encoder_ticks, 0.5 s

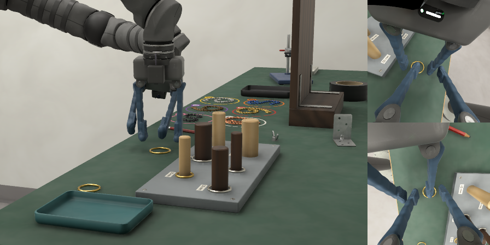R joints -62 144 34 99 129 -57 -23, 538 -268 37, 1 5 -100, 98 -17 0, 57. L joints 67 0 -78 64 122 -67 -30, 510 -250 46, -21 -73 -65, -98 17 12, 50. Camera 533 -1522 332, 4 98 -21, 100 -4 0
1340,3683,2439,3171,3514,1398,1791,57,2806,2048,1155,2774,3432,1290,1712,50

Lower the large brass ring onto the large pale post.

1315,3688,2437,3161,3496,1419,1789,57,2782,2035,1157,2744,3421,1296,1682,50
